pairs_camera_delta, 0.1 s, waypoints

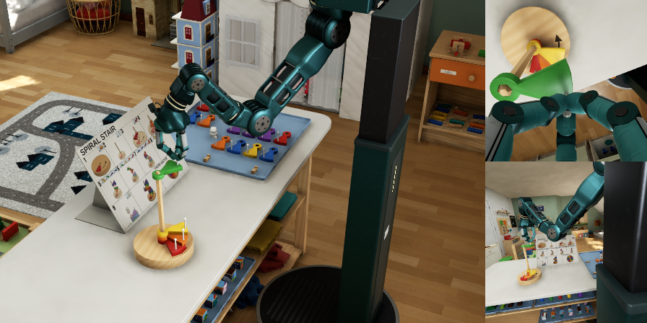R -190 -19 1973, 5 84 54, 97 -16 16, 0, tips 0 -6 151, 6 4 152, -8 5 151. Base. Camera 1327, 1 -85 -52

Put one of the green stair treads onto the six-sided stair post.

position x=+0 y=+1 z=+1 rotation rx=+0.5 ry=-0.2 rz=+0.5 thumb thumb_x=-1 thumb_y=+9 thumb_z=-5 index index_x=-16 index_y=-5 index_z=-9 middle middle_x=+17 middle_y=-9 middle_z=-11 | base forward=+0 left=+0 turn_left=+0.0
